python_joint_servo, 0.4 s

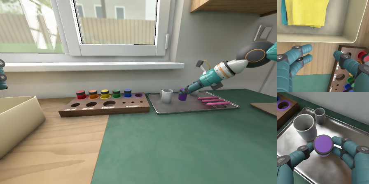R joints 38 76 -38 103 74 -38 96, 555 -324 69, 63 34 -70, 47 -88 0, 32, tips 0 -25 145, 12 25 147, -12 24 147. L joints 103 81 -91 116 -85 72 56, 446 264 164, 18 -1 -98, 98 0 18, 42, tips 0 30 145, 12 -29 147, -12 -29 147. Torso joints 481. Base. Head -12 22. Camera 199 -19 233, 91 -19 -37, -21 -98 0
right.servo_j([0.671, 1.330, -0.668, 1.794, 1.286, -0.658, 1.674])
right.gripper.move(0.032)
right.move_thumb(0.000, -0.025, 0.145)
right.move_index(0.012, 0.025, 0.147)
right.move_middle(-0.012, 0.024, 0.147)
left.servo_j([1.802, 1.410, -1.590, 2.031, -1.485, 1.256, 0.986])
left.gripper.move(0.042)
left.move_thumb(0.000, 0.030, 0.145)
left.move_index(0.012, -0.029, 0.147)
left.move_middle(-0.012, -0.029, 0.147)
torso.move(0.481)
base.move(0.000, 0.000, 0.000)
head.move(-0.209, 0.383)

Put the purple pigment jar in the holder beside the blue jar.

right.servo_j([0.731, 1.384, -0.656, 1.829, 1.348, -0.712, 1.690])
right.gripper.move(0.017)
right.move_thumb(0.000, -0.015, 0.143)
right.move_index(0.012, 0.017, 0.145)
right.move_middle(-0.012, 0.016, 0.145)
left.servo_j([1.801, 1.410, -1.591, 2.030, -1.485, 1.255, 0.985])
left.move_index(0.012, -0.030, 0.147)
head.move(-0.209, 0.385)
